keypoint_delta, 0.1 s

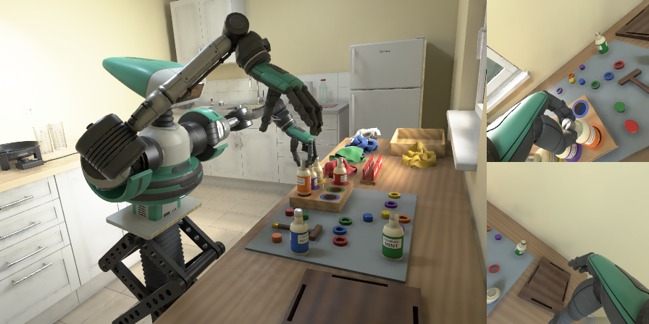R 85 129 694, -1 100 1, 88 1 -47, 96, tips 15 -12 123, 21 106 124, 4 106 125, -13 107 122, -28 104 102. L 188 344 1143, 1 100 -2, -88 2 47, 14, tips 15 -29 124, 24 -59 126, 6 -58 125, -10 -42 56, -22 -42 51. Base. Camera 509, -2 27 96, 100 8 0

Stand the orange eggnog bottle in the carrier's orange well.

R500500500 L498511501515501492491501505t502484495i498510497m499507497r500500501l500500500 B500500500
